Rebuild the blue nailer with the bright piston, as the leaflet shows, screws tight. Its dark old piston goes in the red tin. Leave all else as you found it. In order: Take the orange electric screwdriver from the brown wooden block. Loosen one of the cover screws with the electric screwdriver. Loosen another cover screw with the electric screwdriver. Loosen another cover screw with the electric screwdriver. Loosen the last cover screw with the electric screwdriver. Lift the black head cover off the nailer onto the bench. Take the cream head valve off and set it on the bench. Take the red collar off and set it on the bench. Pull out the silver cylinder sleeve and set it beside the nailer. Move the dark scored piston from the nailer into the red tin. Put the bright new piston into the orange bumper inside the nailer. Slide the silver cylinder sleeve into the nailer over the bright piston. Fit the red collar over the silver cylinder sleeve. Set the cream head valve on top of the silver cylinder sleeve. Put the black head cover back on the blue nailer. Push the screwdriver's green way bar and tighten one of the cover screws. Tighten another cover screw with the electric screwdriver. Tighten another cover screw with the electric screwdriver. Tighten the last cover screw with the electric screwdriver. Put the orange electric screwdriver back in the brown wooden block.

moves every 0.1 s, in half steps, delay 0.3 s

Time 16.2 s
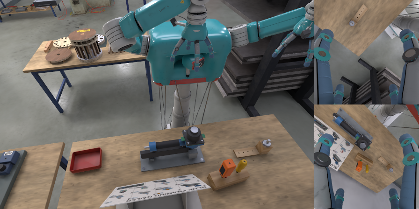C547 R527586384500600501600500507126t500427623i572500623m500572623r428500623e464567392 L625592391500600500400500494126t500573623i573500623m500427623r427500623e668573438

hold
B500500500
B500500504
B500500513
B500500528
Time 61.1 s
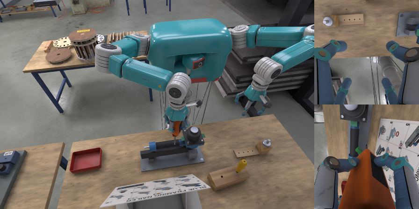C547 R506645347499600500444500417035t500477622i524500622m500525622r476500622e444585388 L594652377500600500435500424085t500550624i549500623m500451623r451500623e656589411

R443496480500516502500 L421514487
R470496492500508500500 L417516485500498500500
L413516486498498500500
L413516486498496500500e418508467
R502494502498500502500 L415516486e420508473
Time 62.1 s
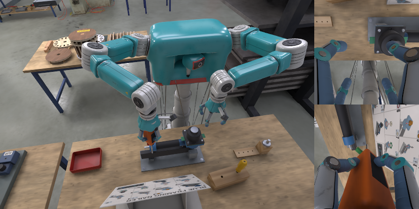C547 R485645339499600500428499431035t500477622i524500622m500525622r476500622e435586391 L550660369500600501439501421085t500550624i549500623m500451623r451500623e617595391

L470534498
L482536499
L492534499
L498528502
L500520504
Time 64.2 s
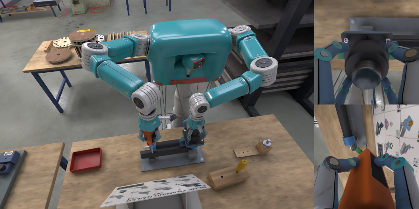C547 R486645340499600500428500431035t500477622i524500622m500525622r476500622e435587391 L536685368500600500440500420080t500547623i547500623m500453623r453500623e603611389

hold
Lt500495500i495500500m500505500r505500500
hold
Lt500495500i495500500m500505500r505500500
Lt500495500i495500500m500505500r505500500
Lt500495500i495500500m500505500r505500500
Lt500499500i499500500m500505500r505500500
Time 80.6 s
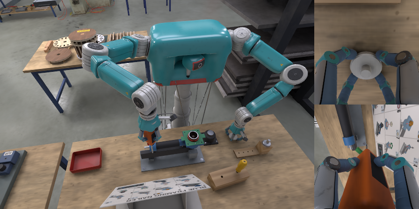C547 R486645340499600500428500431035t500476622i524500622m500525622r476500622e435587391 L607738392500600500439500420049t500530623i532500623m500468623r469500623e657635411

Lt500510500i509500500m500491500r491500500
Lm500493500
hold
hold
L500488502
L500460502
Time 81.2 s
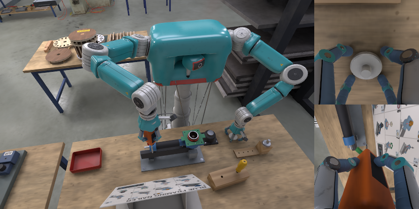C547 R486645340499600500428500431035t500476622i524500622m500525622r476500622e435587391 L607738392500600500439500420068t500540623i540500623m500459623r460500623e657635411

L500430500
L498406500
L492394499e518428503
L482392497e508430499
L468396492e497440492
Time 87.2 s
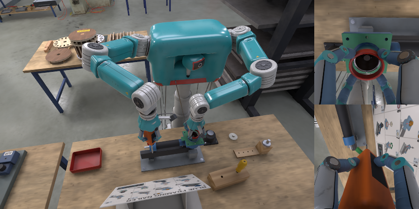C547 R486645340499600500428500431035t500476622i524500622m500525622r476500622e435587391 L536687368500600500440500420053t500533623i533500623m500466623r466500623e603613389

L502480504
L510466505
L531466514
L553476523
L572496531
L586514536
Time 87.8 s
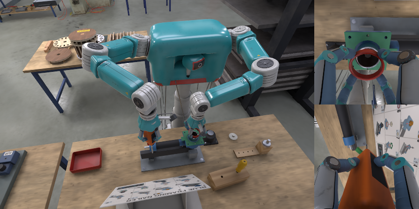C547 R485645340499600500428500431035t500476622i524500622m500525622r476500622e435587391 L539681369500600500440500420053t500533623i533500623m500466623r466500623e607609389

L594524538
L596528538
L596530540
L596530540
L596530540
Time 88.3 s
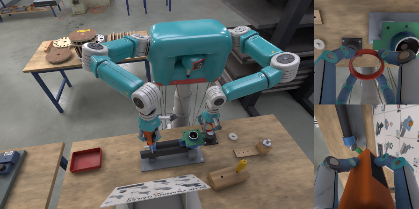C547 R486645340499600501428500431035t500476622i524500622m500525622r476500622e435587391 L560684377500600500440500420053t500533623i533500623m500466623r466500623e630608392

L598530540
L598530538e579500551
L596530538e573498555
L596528540e568502561
L596530540e564502564
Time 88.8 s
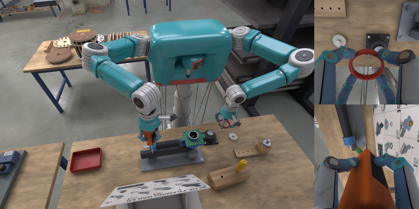C547 R486645340499600501428500431035t500476622i524500622m500525622r476500622e435587391 L587694387500600500440500420053t500533623i533500623m500466623r466500623e654610404

L594534538
L592538538
L588548538
L582558533500502498500
L570570529
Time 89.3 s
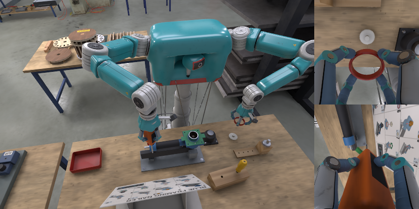C547 R486645340499600500428500431035t500476622i524500622m500525622r476500622e435587391 L613703397500600500440500420053t500533623i533500623m500466623r466500623e671610423

L557580524e507536514
L537580516e498538498
L519574509i485501496m499517495r516501495
L508564505
L502552504
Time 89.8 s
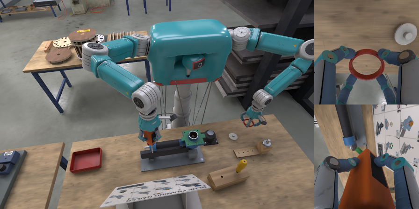C547 R486645340499600500428500431035t500476622i524500622m500525622r476500622e435587391 L632723404500600500439500420053t500533623i533500623m500466623r466500623e676618430

L500536502
L500522500
L500508500
L500500502
hold
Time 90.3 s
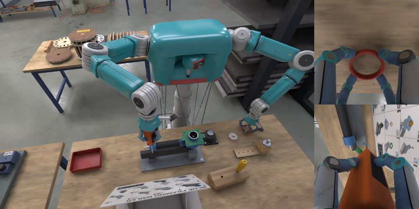C547 R486645340499600500428500431035t500476622i524500622m500525622r476500622e435587391 L633738405500600500439500420053t500533623i533500623m500466623r466500623e673628428

Li485501495m499517495r516501495
Li485501495m499517495r516501495
L500500502i485501495m499517495r516501495
L500502502i485501496m499517495r516501495
L500498502i485501496m499517495r516501496
Li485501496m499517495r516501496
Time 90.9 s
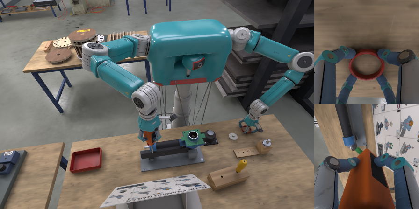C547 R486645340499600500428500431035t500476622i524500622m500525622r476500622e435587391 L634739405500600500440500420053t500533623i533500623m500466623r466500623e673628428

Li484501496m499517495r516501496
Li484501495m499517495r516501495
Li485501495m499517495r516501495
Li485501495m499517495r516501495
Lt500489497i486501496m499515496r515501496
Lt500495499i494501499m499507499r507501499
Lt500501500i501500500m500499500r499500500
Lt500502500i502500500m500499500r498500500
Lt500503500i502500500m500498500r497500500
Lt500504500i503500500m500497500r497500500
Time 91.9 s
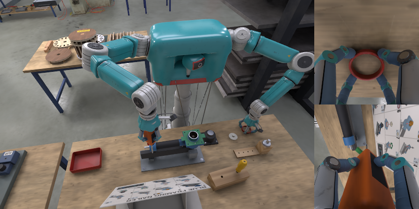C547 R486645340499600500428500431035t500476622i524500622m500525622r476500622e435587391 L634739405500600500439500420058t500535623i535500623m500464623r464500623e673628428

Li503500500m500496500r497500500
Lt500503500i504500500m500497500
L500496500
L498476500
L492448497
L474428492
L453422485
L435426476
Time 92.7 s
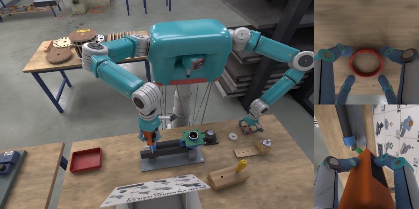C547 R486645340499600500428500431035t500476622i524500622m500525622r476500622e435587391 L633734405500600500439500420065t500539623i539500623m500461623r461500623e674625429

L424434471e475478456
L416440468e463484445
L414444468e456486441
L412446468
L412446468
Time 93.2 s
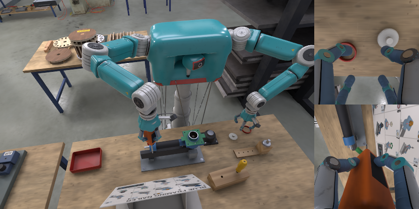C547 R486645340499600500428500431035t500476622i524500622m500525622r476500622e435587391 L615715398501600500439500421065t500539623i539500623m500461623r461500623e669618420

L414444468500500502500
L414444468
L414446468
L414446468e429478451
L414444468
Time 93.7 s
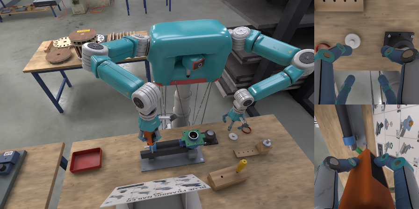C547 R486645340499600500428500431035t500476622i524500622m500525622r476500622e435587391 L591700389500600500439500421065t500539623i539500623m500461623r461500623e655615405

L414444468
L414444468
L414446468
L412448468
L410454468
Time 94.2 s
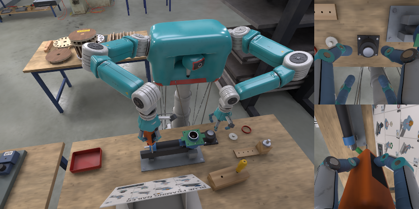C547 R486645340499600500428500431035t500476622i524500622m500525622r476500622e435587391 L567686380500600500439500421065t500539623i539500623m500461623r461500623e635609394

L408472468
L410498468498498500500
L429532475
L457562485
L482568495
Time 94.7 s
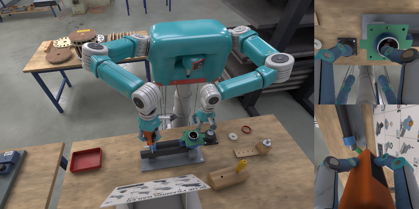C547 R486645340499600500428500431035t500476622i524500622m500525622r476500622e435587391 L543678370500600500439501420065t500539623i539500623m500461623r461500623e611608389

L496552500
L500528502
L500508502
hold
hold
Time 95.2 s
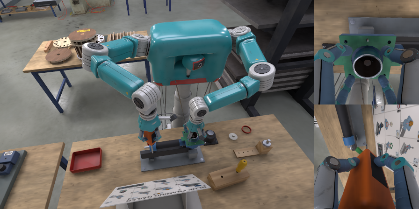C547 R486645340499600500428500431035t500476622i524500622m500525622r476500622e435587391 L536692368500600500440500420065t500539623i539500623m500461623r461500623e603618389

Lt500499500i499500500m500502500r501500500
Lt500495500i495500500m500505500r505500500
hold
Lt500495500i495500500m500505500r505500500
Lt500495500i495500500m500505500r504500500
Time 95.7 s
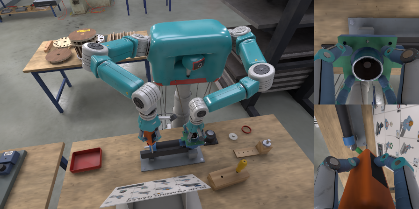C547 R486645340499600500428500431035t500476622i524500622m500525622r476500622e435587391 L536692368500600500440500420062t500538623i538500623m500462623r462500623e603618389

Lt500495500i495500500m500505500r504500500
Lt500495500i495500500m500505500r504500500
Lt500495500i495500500m500505500r504500500
Lt500501500i495500500m500505500r504500500
Lt500499500i499500500m500502500r501500500
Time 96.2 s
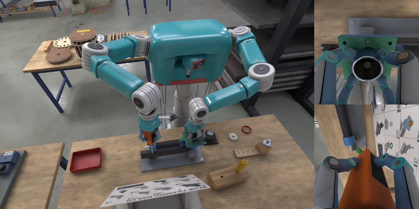C547 R486645340499600500428500431035t500476622i524500622m500525622r476500622e435587391 L536692368500600500440500420047t500530623i531500623m500469623r469500623e603618389

Lt500492498i492500498m500509497r509500498
Lt500486495i484500494m500516493r516500494
Lt500484494i480500492m500521491r521500492
Lt500485494m500520492r520500492
hold
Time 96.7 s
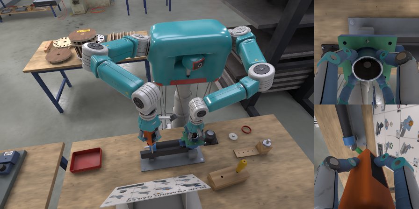C547 R486645340499600500428500431035t500476622i524500622m500525622r476500622e435587391 L536692368500600500440500420044t500529623i528500623m500472623r470500623e603618389

hold
L500480502
L500462502
L500444502
L500432502
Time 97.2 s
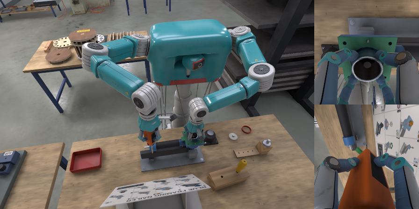C547 R486645340499600501428500431035t500476622i524500622m500525622r476500622e435587391 L536691368500600500440500420043t500528623i527500623m500472623r471500623e603617389

L504420502
L512416499
L543436493
L577466485
L594496480
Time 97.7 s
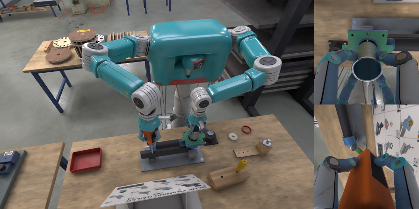C547 R485645340499600500428500431035t500476622i524500622m500525622r476500622e435587391 L538673367500600500440500420043t500528623i527500623m500472623r471500623e606606389

L596518480
L587540484
L575558487
L559574490
L543586493
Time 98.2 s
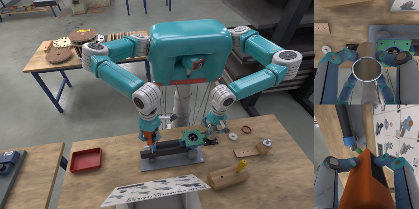C547 R486645340499600500428500431035t500476622i524500622m500525622r476500622e435587391 L561674362500600500440500420043t500528623i527500623m500472623r471500623e626606391

L524594498
L512596501e490554499
L504596502e486550501
L502592502
L502584502500502500500
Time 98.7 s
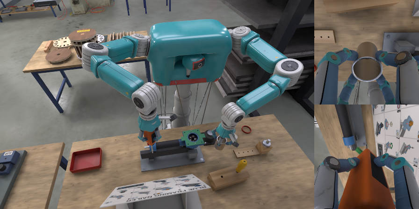C547 R486645340499600500428500431035t500476622i524500622m500525622r476500622e435587391 L571699360500600500440500420043t500528623i527500623m500472623r471500623e631620393

L500572502
L500558502
L500544504
L502530504
L500518502
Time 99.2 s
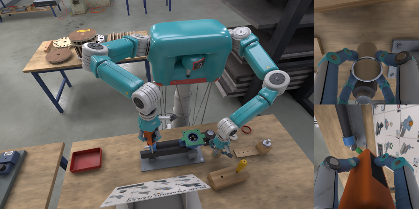C547 R486645340499600500428500431035t500476622i524500622m500525622r476500622e435587391 L571721359500600500439500421043t500528623i527500623m500472623r471500623e626633394

L500508502
L500500502
hold
hold
L500496502
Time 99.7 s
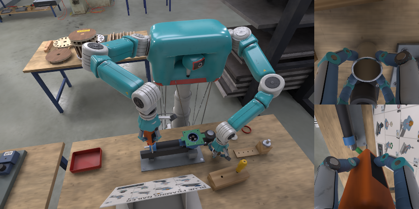C547 R486645340499600500428500431035t500476622i524500622m500525622r476500622e435587391 L571726360500600500439500421043t500528623i527500623m500472623r471500623e624637394

Lt500486495i482501493m499519493r519501493
Li482501493m499519493r519501493
Li482501493m499519493r519501493
Li482501493m499520493r519501493
Li482501493m499520493r519501493
Li482501492m499520492r519501492
Li482501492m499520492r519501492
Lt500490496i487501495m499514495r514501495
Lt500497499i496500499m500504499r504500499
Lt500501500i501500500m500499500r499500500
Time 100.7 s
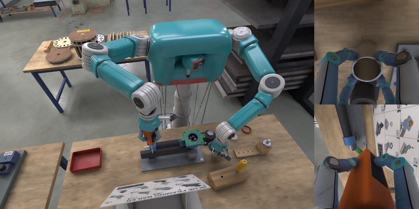C547 R486645340499600500428500431035t500476622i524500622m500525622r476500622e435587391 L571726360500600500439500421043t500528623i527500623m500472623r471500623e624637394

Lt500502500i502500500m500498500r498500500
Lt500503500i503500500m500497500r497500500
Lt500504500i505500500m500495500r496500500
Lt500504500i505500500r496500500
Lr498500500
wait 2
L500492502t500499500m500501500
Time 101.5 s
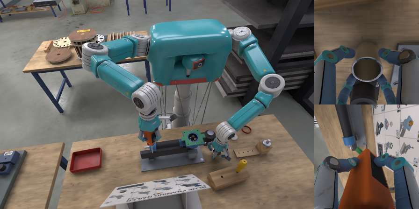C547 R486645340499600500428500431035t500476622i524500622m500525622r476500622e435587391 L571726360500600500439500421056t500535623i535500623m500465623r465500623e624637394

L500472502t500491500i491500500m500510500r509500500
L500448502t500488500i488500500m500512500r511500500
L500424502t500488500i488500500m500513500r512500500
L500406502t500492500i489500500r511500500
L498400502t500496498i494500498m500507497r506500498
L498398502t500497500i498500500m500504500r502500500
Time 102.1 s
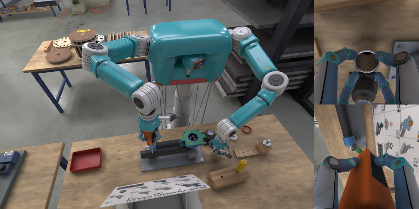C547 R486645340499600500428500431035t500476622i524500622m500525622r476500622e435587391 L571716360500600500439500421035t500524623i525500623m500475624r474500623e627630393

L490400503t500498500i497500499m500504499r503500499
L478406507t500493497i490500496m500510496r510500496
Rt500530482i458499466m501457464r542499466 L451424513500498500500t500499500i499500500m500501500r501500500
L425444519t500496499i494500498m500506498r506500498
L410462522t500502502i503500503m500496503r497500503
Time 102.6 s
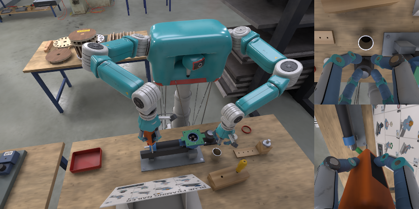C547 R486645340499600500428500431035t500476622i524500622m500525622r476500622e435587391 L569689360500600500439500421019t500517622i517500621m500484622r483500621e631614393

L406476524t500498499i497500499m500503499r503500499
L406494526t500503501i503500502m500496502r497500502
L412512524i503500501
Ri458499466m501457464r542499466 L437538516
Rt500530481i458499466m501457464r542499466 L465558510
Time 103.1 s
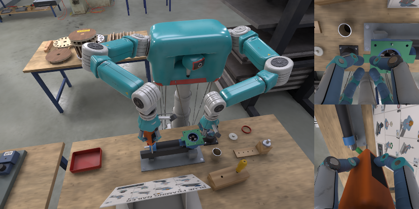C547 R486645340499600500428500431035t500476622i524500622m500525622r476500622e435587391 L546681366500600500440500420016t500515622i514500622m500486622r485500622e613611389

Ri458499466m501457464r542499466 L488556505m500499500
Ri458499466m501457464r542499466 L498540504m500499500
Ri458499466m501457464r542499466 L502520502
Ri458499466m501457464r542499466
Ri458499466m501457464r542499466
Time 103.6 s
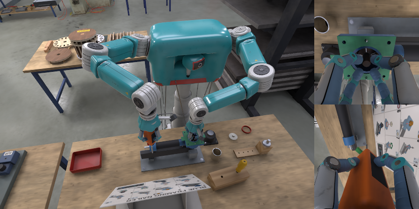C547 R486645340499600500428500431035t500476622i524500622m500525622r476500622e435587391 L536694368500600500440500420022t500518623i518500623m500483623r483500623e603620389

Ri458499466m501457464r542499466
Ri458499466m501457464r542499466 Lt500497500i497500500m500504500r504500500
Ri458499466m501457464r542499466 Lt500496500i496500500m500505500r505500500
Ri458499466m501457464r542499466 Lt500496500i496500500m500505500r505500500
Ri458499466m501457464r542499466 Lt500496500i495500500m500505500r505500500
Ri458499466m501457464r542499466 Lt500496500i495500500m500505500r505500500
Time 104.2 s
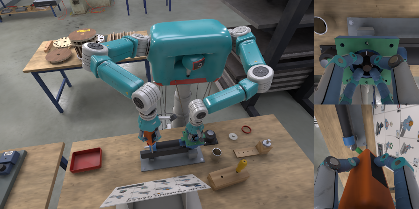C547 R486645340499600500428500431035t500476622i524500622m500525622r476500622e435587391 L536695368500600500440500420017t500516623i516500623m500485623r485500623e603620389

Ri458499466m501457464r542499466 Lt500501500i495500500m500502500r500500499
Ri458499466m501457464r542499466 Lt500495497i492500496m500509495r509500495
Ri458499466m501457464r542499466 Lt500489494i485500491m500517490r517500490
Ri458499466m501457464r542499466 Li485500490m500516490r518500490
Ri458499466m501457464r542499466
Ri458499466m501457464r542499466
Ri458499466m501457464r542499466
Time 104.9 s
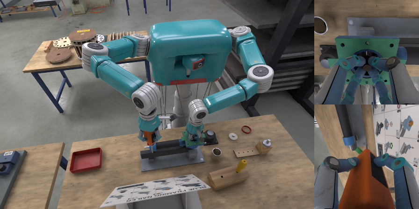C547 R486645340499600500428500431035t500476622i524500622m500525622r476500622e435587391 L536695368500600500440500420010t500512623i512500623m500489623r488500623e603620389

Ri458499466m501457464r542499466 Lr516500491
Ri458499466m501457464r542498466 L500494502
Ri458498466m501457464r542498466 L500478502
Ri458498466m501457464r542498466 L500460502
Ri458498466m501457464r542498466 L500442502
Ri458498466m501457464r542498466 L500426502t500489494i485500491m500516490r517500490
Ri458498466m501457464r542498466 L500410504t500488493i482500489m500518489r519500488
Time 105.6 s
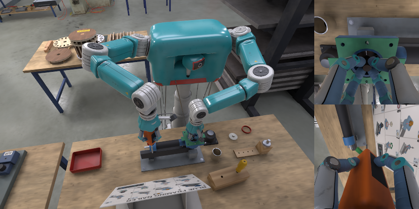C547 R486645340499600500428500431035t500476622i524500622m500525622r476500622e435587391 L536692368500600500440500420010t500512623i512500623m500489623r489500623e603618389

Ri458498466m501457464r542498466 L500400502t500486492i480500488m500520487r521500487
Ri458498466m501457464r542498466 L502396502i479500487m500521487r522500486
Ri458498466m501457464r542498466 L510398501m500521486
Ri458498466m501457464r542498466 L540416499
Ri458498466m501457464r542498466 L573440495
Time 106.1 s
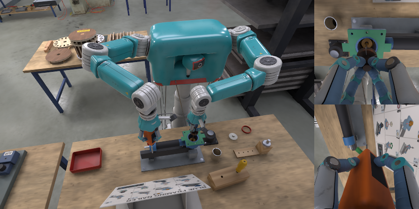C547 R486645340499600500428500431035t500476622i524500622m500525622r476500622e435587391 L536670368500600500440500420009t500512622i511500622m500489623r489500623e606604389

Ri458498466m501457464r542498466 L593464492
Ri458498466m501457464r542498466 L601482493
Ri458498466m501457464r542498466 L603494493e591492524
Ri458498466m501457464r542498466 L603496493
Ri458498466m501457464r542498466 L603496493498502500500
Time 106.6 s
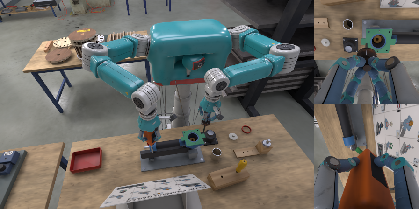C547 R486645340499600500428500431035t500476622i524500622m500525622r476500622e435587391 L553653366500600500440500420009t500512622i511500622m500490623r489500623e624596392

Ri458498466m501457464r542498466 L605496493496504500500
Ri458498466m501457464r542498466 L605496493492504499500
Ri458498466m501457464r542498466 L603496493488506499500
Ri458498466m501457464r542498466 L603496493486508499500
Ri458498466m501457464r542498466 L603496493486508499500
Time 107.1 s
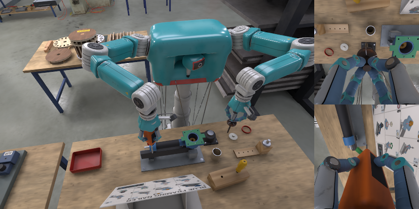C547 R486645340499600501428500431035t500476622i524500622m500525622r476500622e435587391 L582653363500600497438498421009t500512622i511500622m500490623r489500623e647596402

Ri458498466m501457464r542498466 L603496493488508501500
Ri458498466m501457464r542498466 L603496495488508499500
Ri458498466m501457464r542498466 L605496495486508499500
Ri458498466m501457464r542498466 L603496495486508499500
Ri458498466m501457464r542498466 L603494493486508499500e538492565
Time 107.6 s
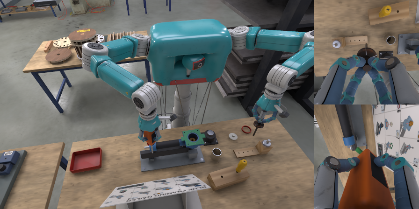C547 R486645340499600501428500431035t500476622i524500622m500525622r476500622e435587391 L610653360499599485433488427009t500512622i511500622m500490623r489500623e666596419

Ri458498466m501457464r542498466 L601496493486506499500
Ri458498466m501457464r542498466 L593496494486506499500
Ri458498466m501457464r542498466 L582496497488506497500i480501487m499521487r522501486
Ri458498466m501457464r542498466 L568496498490504497500t500486491i480501487m499521487r522501486
Ri458498466m501457464r542498466 L552498497492504499500i480501487m499521487r522501486
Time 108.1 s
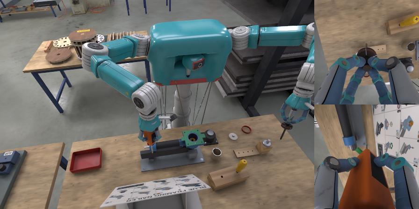C547 R486645340499600501428500431035t500476622i524500622m500525622r476500622e435587391 L638653357498596472428479434009t500512622i511500622m500490623r489500623e676596436

Ri458498466m501457464r542498466 L528498500i480501487m499521487r522501486
Ri458498466m501457464r542498466 Lt500486492i480501487m499521487r522501486
Ri458498466m501457464r542498466 Li480501487m499521487r522501486
Ri458498466m501457464r542498466 Li480501487m499521487r522501486
Ri458498466m501457464r542498466 L500496502i480501487m499521487r522501486
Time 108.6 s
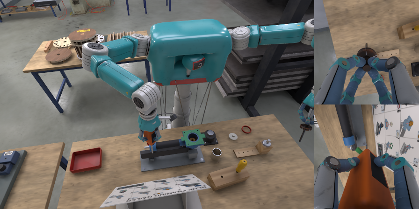C547 R486645340499600500428500431035t500476622i524500622m500525622r476500622e435587391 L652653355498594466425476438009t500512622i511500622m500489623r489500623e679596442

Ri458498466m501457464r542498466 Li480501487m499521487r522501486
Ri458498466m501457464r542498466 L500486502i480501487m499521487r522501486
Ri458498466m501457464r542498466 L498468502i480501487m499521487r522501486
Ri458498466m501457464r542498466 L500452504i480501487m499521487r522501486
Ri458498466m501457464r542498466 L500442504i480502487m498521487r522502486
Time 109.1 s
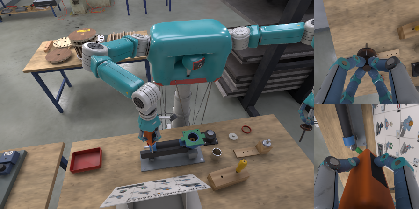C547 R486645340499600500428500431035t500476622i524500622m500525622r476500622e435587391 L652652355498594466425476438009t500512622i511500622m500489623r489500623e679596442

Ri458498466m501457464r542498466 L500444504i480502487m498521487r522502486
Ri458498466m501457464r542498466 L500450502i480502487m498521487r522502486
Ri458498466m501457464r542498466 L500466502i480502487m498521487r522502486
Ri458498466m501457464r542498466 Li480502487m498521487r522502486
Ri458498466m501457464r542498466 L500494504i480502487m498521487r522502486
